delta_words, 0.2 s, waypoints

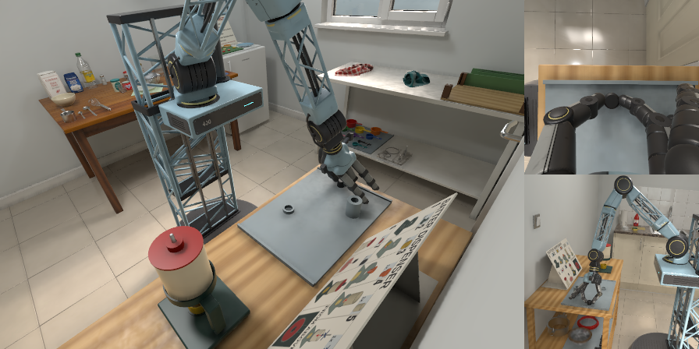R 239 603 766, 30 92 25, 66 -1 -75, 20, tips 0 -23 175, 30 112 167, 0 21 178, -30 112 167. Camera 1418, -4 59 81, 100 7 0

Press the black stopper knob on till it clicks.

R up 1 close 15t500527488i500494504m500459478r500494504
